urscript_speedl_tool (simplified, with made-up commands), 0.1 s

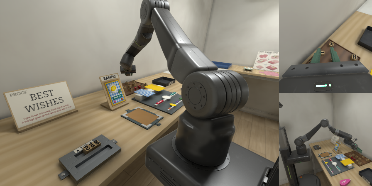R -73 278 1112, 1 57 82, 100 -8 4, 32. Base. Camera 380, 2 37 93, 100 -4 0

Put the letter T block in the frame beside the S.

speedl(in_tool([-0.050, -0.037, 0.127, -0.04, -0.17, 0.26]), a=5)
rq_move(180)
set_base([0.000, 0.000, 0.00])
